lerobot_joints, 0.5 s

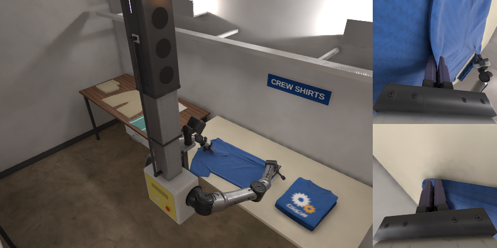R joints 74 22 -77 44 62 -47 -57, 804 -253 28, 61 5 -79, -79 12 -60, 5. L joints 62 47 -69 78 100 -48 -131, 657 263 32, 39 -60 -70, 39 -59 71, 4. Torso joints 244. Base. Camera -676 -964 1529, 54 63 -55, 73 -68 -7
{"right_j1.pos": 73.9, "right_j2.pos": 22.1, "right_j3.pos": -77.5, "right_j4.pos": 43.6, "right_j5.pos": 61.9, "right_j6.pos": -47.5, "right_j7.pos": -57.4, "right_grip.pos": 5, "left_j1.pos": 62.4, "left_j2.pos": 47.4, "left_j3.pos": -69.1, "left_j4.pos": 77.8, "left_j5.pos": 100.1, "left_j6.pos": -48.2, "left_j7.pos": -130.9, "left_grip.pos": 4, "t1.pos": 244.3, "forward.pos": 0.0, "left.pos": 0.0, "turn_left.pos": 0.0}

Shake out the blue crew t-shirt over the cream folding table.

{"right_j1.pos": 74.1, "right_j2.pos": 22.2, "right_j3.pos": -77.3, "right_j4.pos": 43.7, "right_j5.pos": 61.9, "right_j6.pos": -47.8, "right_j7.pos": -57.4, "right_grip.pos": 32, "left_j1.pos": 62.6, "left_j2.pos": 47.5, "left_j3.pos": -69.0, "left_j4.pos": 77.9, "left_j5.pos": 100.1, "left_j6.pos": -48.4, "left_j7.pos": -130.7, "left_grip.pos": 23, "t1.pos": 244.3, "forward.pos": 0.0, "left.pos": 0.0, "turn_left.pos": 0.0}
